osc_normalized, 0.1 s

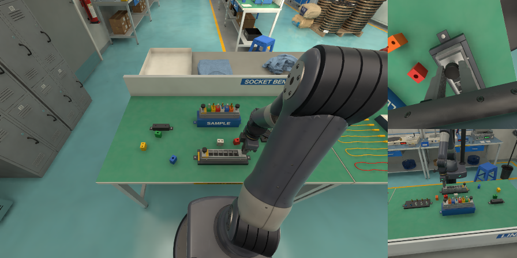R 384 -94 89, 0 1 -100, -99 15 0, 23. Base. Head 0 52. Camera 16 153 713, 62 0 -78, 0 -100 0

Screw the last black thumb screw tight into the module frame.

[0.000, 0.000, 0.000, -0.002, 0.003, -0.327, 0.72, 0.000, 0.000, 0.000, 0.000, 0.000]
